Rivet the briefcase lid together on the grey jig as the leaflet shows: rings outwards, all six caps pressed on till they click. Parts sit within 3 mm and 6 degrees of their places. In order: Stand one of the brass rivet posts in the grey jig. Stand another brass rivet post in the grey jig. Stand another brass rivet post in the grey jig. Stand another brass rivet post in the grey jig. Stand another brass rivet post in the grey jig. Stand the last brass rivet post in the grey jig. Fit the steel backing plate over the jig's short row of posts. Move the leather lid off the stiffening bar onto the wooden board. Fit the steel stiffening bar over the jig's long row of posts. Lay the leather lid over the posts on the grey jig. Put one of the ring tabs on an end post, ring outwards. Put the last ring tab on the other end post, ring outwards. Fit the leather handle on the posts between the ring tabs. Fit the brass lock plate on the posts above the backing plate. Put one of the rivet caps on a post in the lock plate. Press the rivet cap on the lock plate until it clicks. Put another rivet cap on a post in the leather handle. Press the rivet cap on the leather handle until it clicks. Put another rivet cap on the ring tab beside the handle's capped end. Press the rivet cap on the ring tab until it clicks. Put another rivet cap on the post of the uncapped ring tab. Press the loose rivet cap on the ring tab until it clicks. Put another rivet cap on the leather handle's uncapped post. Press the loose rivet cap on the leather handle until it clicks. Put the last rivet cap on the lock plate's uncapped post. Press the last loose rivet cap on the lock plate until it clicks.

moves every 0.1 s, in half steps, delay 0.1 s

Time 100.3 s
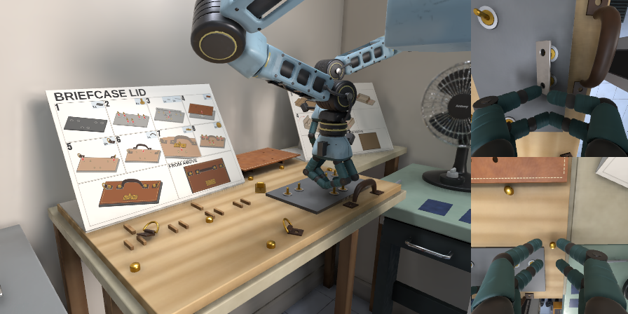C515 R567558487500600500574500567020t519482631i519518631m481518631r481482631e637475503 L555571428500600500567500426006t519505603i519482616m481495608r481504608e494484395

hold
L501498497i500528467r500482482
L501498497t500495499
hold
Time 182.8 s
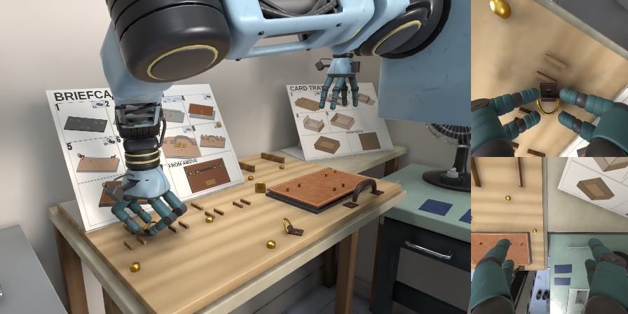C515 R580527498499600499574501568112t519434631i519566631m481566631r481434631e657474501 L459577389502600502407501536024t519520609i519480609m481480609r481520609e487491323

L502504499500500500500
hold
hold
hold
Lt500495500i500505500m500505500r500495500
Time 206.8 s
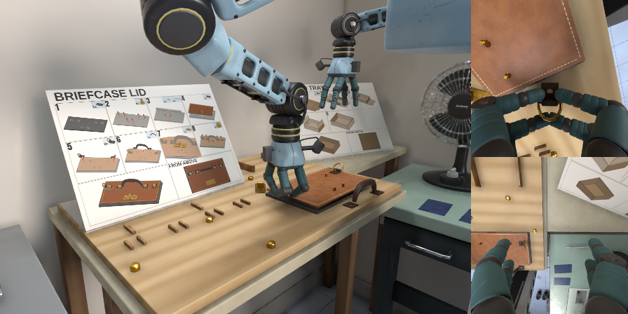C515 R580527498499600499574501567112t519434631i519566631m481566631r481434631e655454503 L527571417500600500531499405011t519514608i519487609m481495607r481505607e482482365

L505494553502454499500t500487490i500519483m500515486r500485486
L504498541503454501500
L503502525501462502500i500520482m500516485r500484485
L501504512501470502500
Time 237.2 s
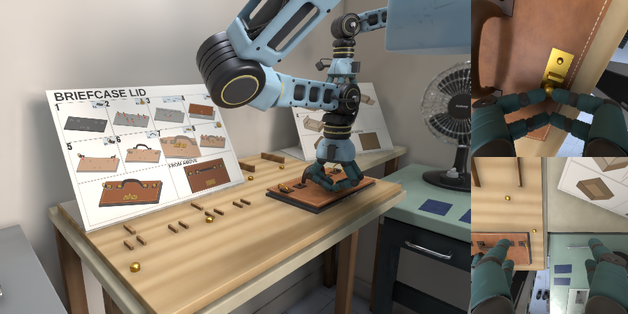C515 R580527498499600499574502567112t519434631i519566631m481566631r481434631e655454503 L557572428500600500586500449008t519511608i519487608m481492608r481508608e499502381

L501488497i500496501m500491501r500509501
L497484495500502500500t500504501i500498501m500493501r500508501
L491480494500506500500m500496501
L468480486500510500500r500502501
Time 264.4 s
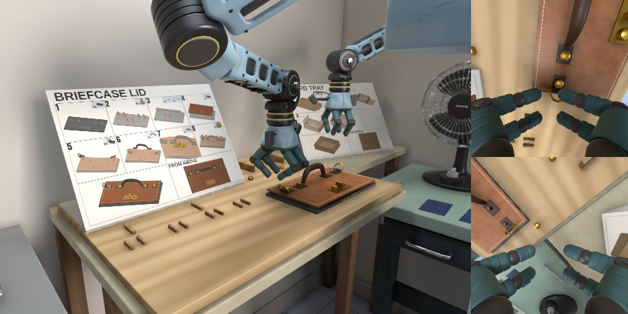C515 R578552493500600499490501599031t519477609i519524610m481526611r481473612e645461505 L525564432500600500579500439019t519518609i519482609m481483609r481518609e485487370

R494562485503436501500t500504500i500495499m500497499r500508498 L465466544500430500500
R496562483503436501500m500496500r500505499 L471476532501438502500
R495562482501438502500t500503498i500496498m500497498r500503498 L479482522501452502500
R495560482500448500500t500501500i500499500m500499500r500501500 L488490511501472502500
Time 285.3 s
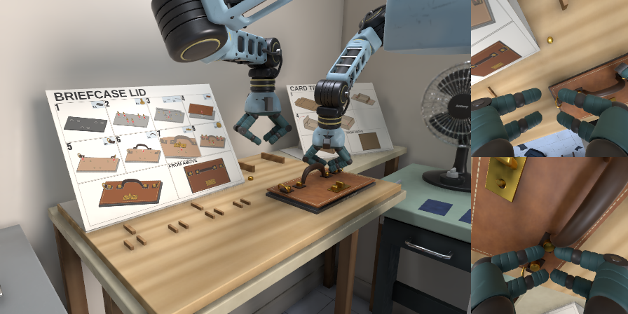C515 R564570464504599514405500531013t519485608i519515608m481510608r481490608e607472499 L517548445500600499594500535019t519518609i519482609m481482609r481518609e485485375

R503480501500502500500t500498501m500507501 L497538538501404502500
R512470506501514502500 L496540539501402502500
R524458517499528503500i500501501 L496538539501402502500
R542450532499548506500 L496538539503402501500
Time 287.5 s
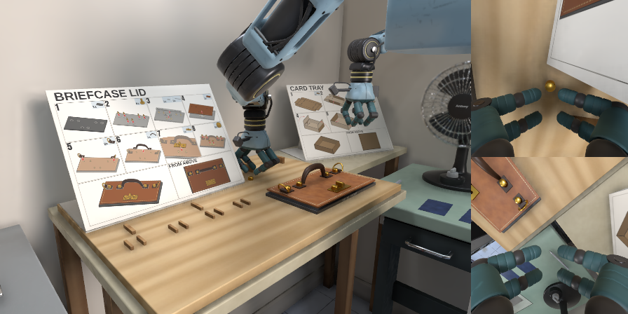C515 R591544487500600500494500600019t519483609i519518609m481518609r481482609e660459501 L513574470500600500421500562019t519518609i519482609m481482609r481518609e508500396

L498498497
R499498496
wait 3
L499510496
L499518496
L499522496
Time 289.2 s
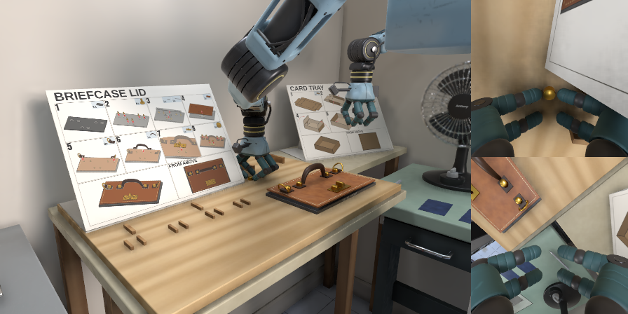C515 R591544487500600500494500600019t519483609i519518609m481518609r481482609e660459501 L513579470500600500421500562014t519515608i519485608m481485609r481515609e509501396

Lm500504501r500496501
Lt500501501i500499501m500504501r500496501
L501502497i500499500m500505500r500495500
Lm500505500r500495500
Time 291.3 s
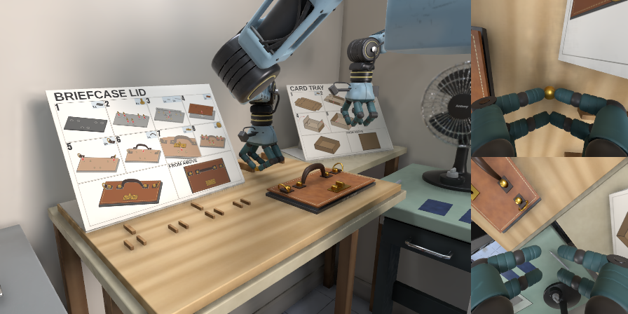C515 R591544487500600500494500600019t519483609i519518609m481518609r481482609e660459501 L522568466500600501428499569011t519513609i519486609m481494609r481507608e505501391

L619458437497532499500t500497498i500504497m500503498r500497498
L623460434497534499500m500503497e510518486
L625462435497534499500i500505497m500504497r500496497
L627464434499534498500
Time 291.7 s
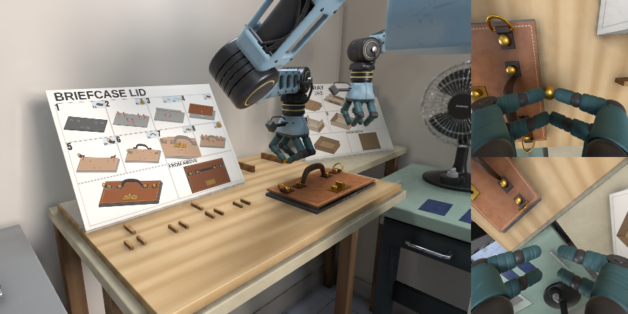C515 R591544487500600500494500600019t519483609i519518609m481518609r481482609e660459501 L540562456499600501441499580010t519513609i519487608m481494608r481506608e504503388

L625470435499532498500t500497498
L616500439499526498500
L602536447497520499500
L578558458499512498500
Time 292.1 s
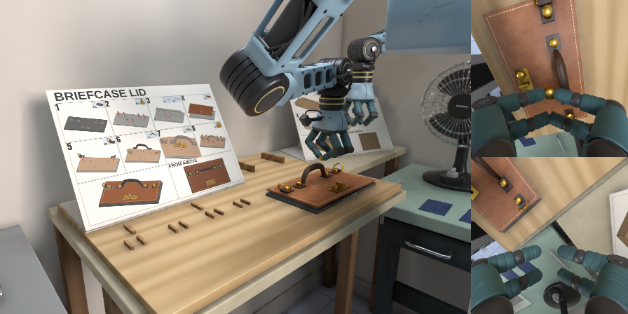C515 R591544487500600500494500600019t519483609i519518609m481518609r481482609e659459501 L561559446500600501456499590010t519513608i519487608m481494608r481506608e509506389

L556562468499508498500
L534548479
L520530486
L509514492
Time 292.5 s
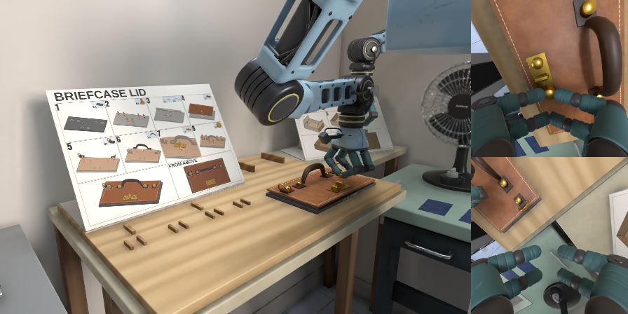C515 R591544487500600500494500600019t519483609i519518609m481518609r481482609e659459501 L570569441500600500460500592010t519513608i519487608m481494608r481506608e515510389

L504506495
hold
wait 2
L501502497
L499506496
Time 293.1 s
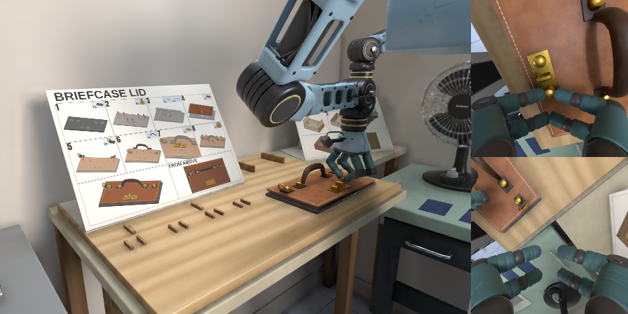C515 R591544487500600500494500600019t519483609i519518609m481518609r481482609e659459501 L571570441500600500460500592010t519513608i519487608m481494608r481506608e516511388

L499510496
L499510498
L499510498
L499508498
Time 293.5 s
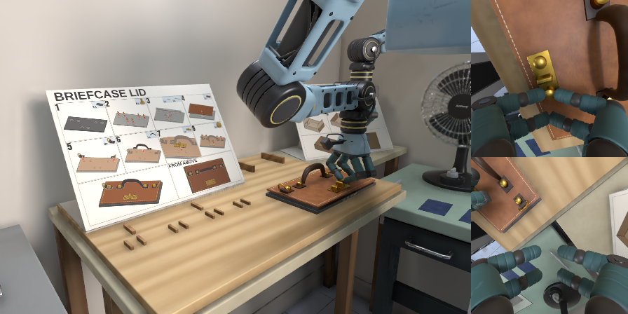C515 R591544487500600500494500600019t519483609i519518609m481518609r481482609e659459501 L571572441500600500460500592010t519513608i519487608m481494608r481506608e516511388

L501506497
hold
hold
hold
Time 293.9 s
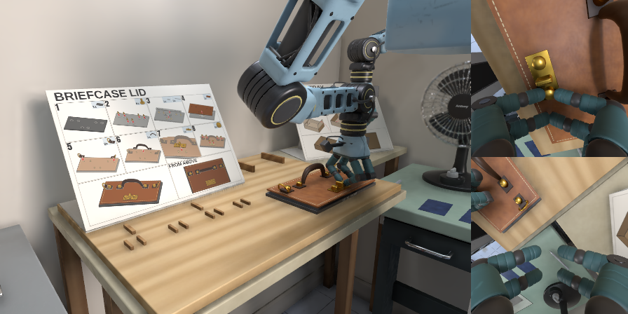C515 R591544487500600500494500600019t519483609i519518609m481518609r481482609e659459501 L571573441500600500460500592009t519513608i519487608m481494608r481506608e516511388

Lt500499500i500502499m500502499r500498499
L499498498t500500501i500501500m500501500r500501500
L501492497t500502500i500498500m500498500r500502500
L501488497t500504500i500496500m500496500r500504500
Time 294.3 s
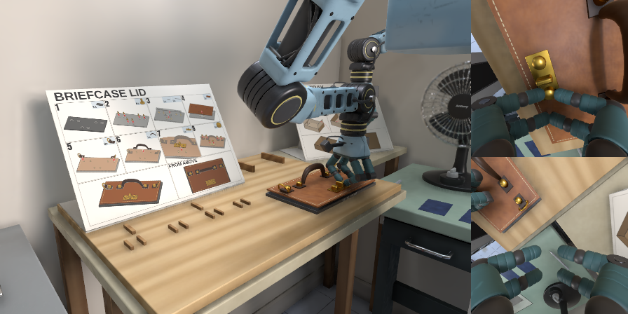C515 R591544487500600500494500600019t519483609i519518609m481518609r481482609e659459501 L571573441500600500460500592010t519513609i519487609m481494608r481507608e516511388

L501488497
Lt500502500i500498500m500493500r500506500
Lt500499500i500501500m500493500r500506500
Lt500499500i500501500
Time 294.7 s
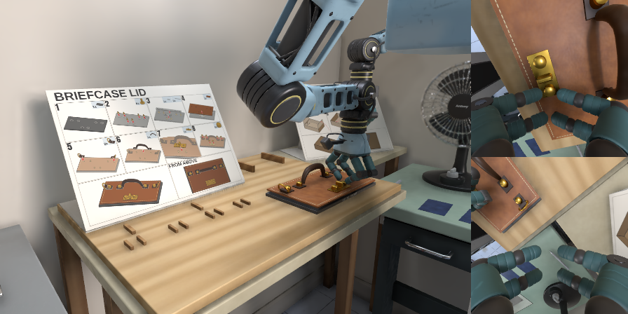C515 R591544487500600500494500600019t519483609i519518609m481518609r481482609e659459501 L571571441500600500460500592017t519517609i519483609m481489608r481512608e516511388

Lm500497500
Lt500496501i500505501m500504501r500496501
L502498499m500504501r500496501
Lt500495500i500505500
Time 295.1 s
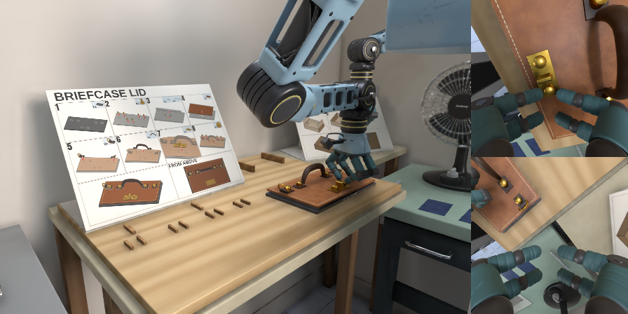C515 R591544487500600500494500600019t519483609i519518609m481518609r481482609e659459501 L571571441500600500460500592014t519515609i519485609m481485608r481515608e516511388

Lt500495500i500505500m500505500r500495500
L501500497t500495500i500505500m500505500r500495500
Lt500495500i500505500m500505500r500495500
L499504496t500500499i500501499m500505500r500495500
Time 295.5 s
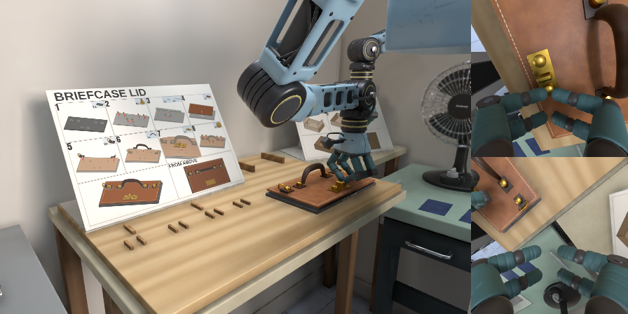C515 R591544487500600500494500600019t519483609i519518609m481518609r481482609e659459501 L571571441500600500460500592004t519510610i519490610m481491609r481509609e516511388

L499508496t500498498i500504497m500501499r500499499
L501512497t500496497i500506495m500503497r500497497
L499514498t500494497i500508495m500505495r500495495
L501516497
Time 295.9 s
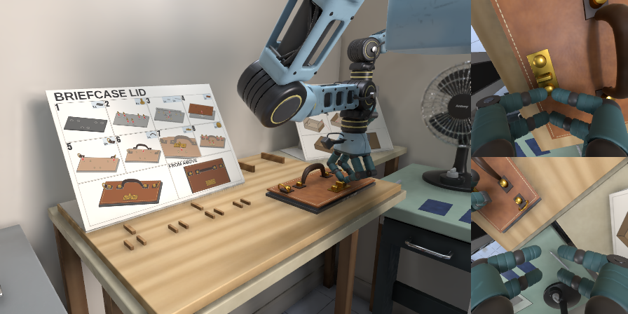C515 R591544487500600500494500600019t519483609i519518609m481518609r481482609e659459501 L571571441500600500460500592004t519510609i519490609m481493609r481507609e516511388

L499518496t500495497
L499520496m500504497r500496497
R499500498
hold
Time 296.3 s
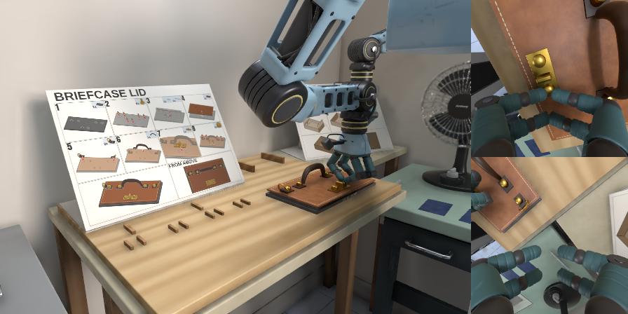C515 R591544487500600500494500600019t519483609i519518609m481518609r481482609e659459501 L571572441499600500460500592005t519510608i519489608m481494608r481506608e516511389

hold
hold
R495498493500518500500t500490503i500510503m500509503r500490503 L498508497t500497500i500504499m500502499r500498499
R489498488500536500500t500479511i500520511m500520511r500480511e487496506 L498502497t500500501i500500501m500499500r500499500
R481498479500562500500r500481511e470500509 L499498496t500502500i500498500m500498500r500502500
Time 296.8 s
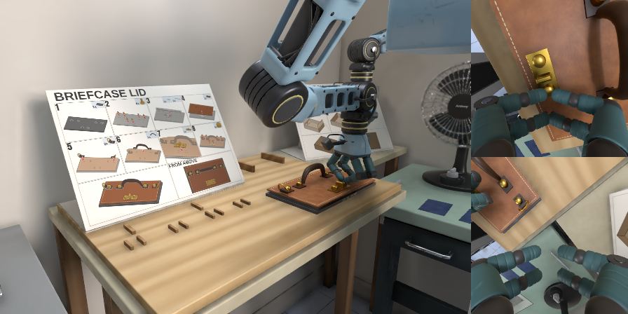C515 R590544486500600500496500600022t519481609i519519610m481519609r481481609e659459501 L571572441499600500460500592005t519510608i519489608m481494608r481506608e516511389

R471498472500582500500t500488507e460502513 L499494496t500505500i500495500m500496500r500504500
R466498465500594500500e456506514 L499490496t500511500i500489500m500488500r500514500
R464498462500596500500e453510513 L501488497t500519507i500479508m500479506r500522506
R472498466500582500500e458508510 L501482497t500522511i500479511m500474511r500527511
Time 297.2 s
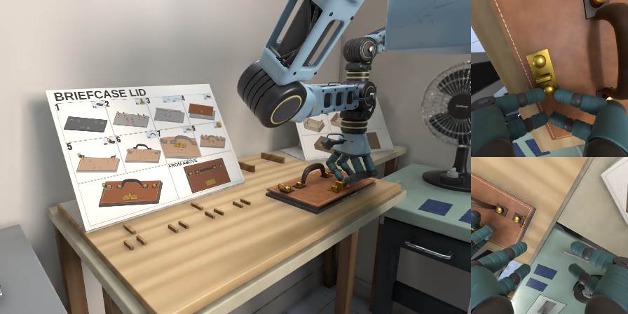C515 R586544483500600500539500592058t519462620i519537620m481537620r481463620e653459503 L571571441500600500460500592014t519515608i519485608m481489608r481510608e516511388

R477500474500564500500i500501500 L498474497500502500500i500483511m500479511
R487500485500538500500 L480462489500512500500t500510506i500490506r500513507
L459452480500524500500r500506503
R498498494 L424450465500542500500
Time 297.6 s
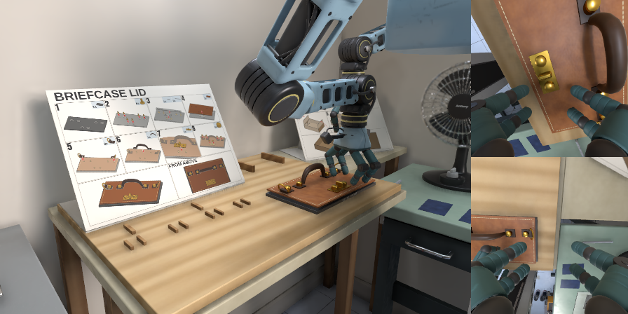C515 R582544478501600500574500568060t519462620i519538620m481538620r481462620e647461505 L570566440500600500463500593058t519537619i519463620m481464620r481536619e512509388

L396452453500556500500m500499500
L379454445498566501500
L371456441498568501500
L371456441497570499500
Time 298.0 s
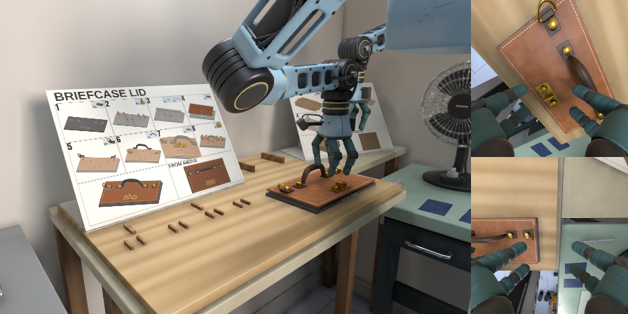C515 R582544478500600500574500567060t519462620i519538620m481538620r481462620e647461505 L555559434500600501490499600060t519538620i519462620m481462620r481538620e499503381

L371458441497570499500
L371456441498570501500
L372458442498570501500
L386460448498568501500
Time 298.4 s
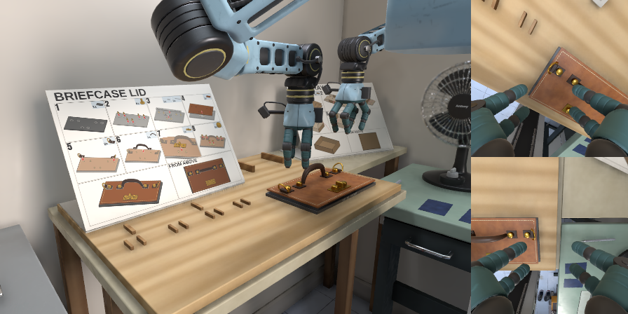C515 R582544478500600500574500567060t519462620i519538620m481538620r481462620e647461505 L530550423500600500536500593060t519538620i519462620m481462620r481538620e483485359

L400466455498566501500
L426474466500558500500
L447482476500544500500
L471490486500526500500
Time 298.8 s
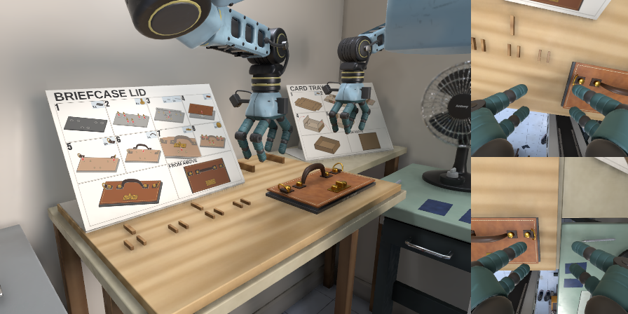C515 R581544478500600500574500567060t519462620i519538620m481538620r481462620e647461505 L515545416500600500566500575060t519538620i519462620m481462620r481538620e481477349

L488496494498512501500
hold
hold
hold
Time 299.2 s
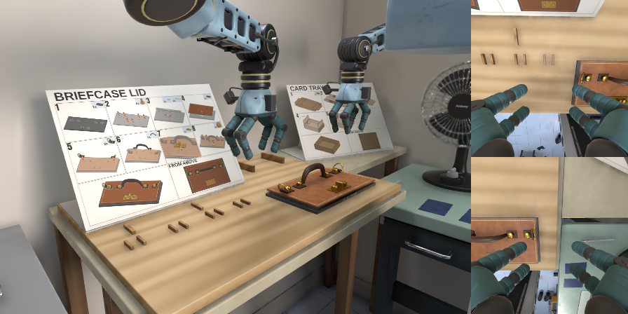C515 R582544478501600500574500567060t519462620i519538620m481538620r481462620e647461505 L511544414500600500574500567060t519538620i519462620m481462620r481538620e481475346

hold
hold
R503500501 L504500499
hold
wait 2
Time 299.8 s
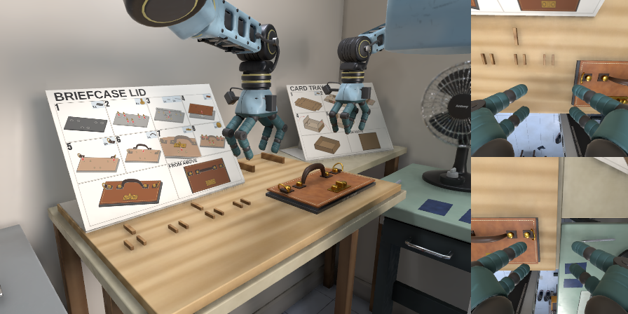C515 R582544478501600500574500567060t519462620i519538620m481538620r481462620e647461505 L511544415500600499574500567060t519538620i519462620m481462620r481538620e481475346

hold
hold
hold
hold
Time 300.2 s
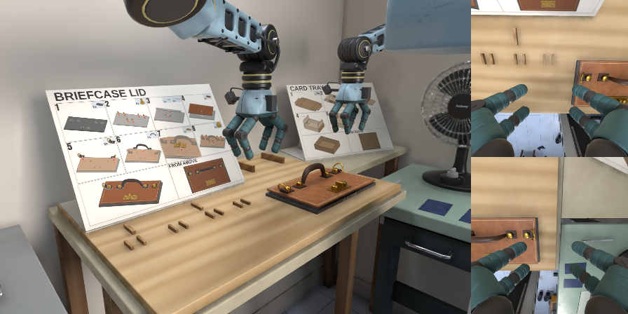C515 R582544478501600500574500567060t519462620i519538620m481538620r481462620e647461505 L511544415500600499574500567060t519538620i519462620m481462620r481538620e481475346

hold
hold
hold
hold
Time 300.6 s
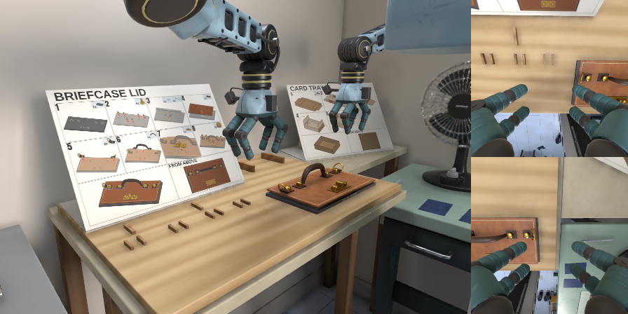C515 R582544478501600500574500567060t519462620i519538620m481538620r481462620e647461505 L511544415500600499574500567060t519538620i519462620m481462620r481538620e481475346

done
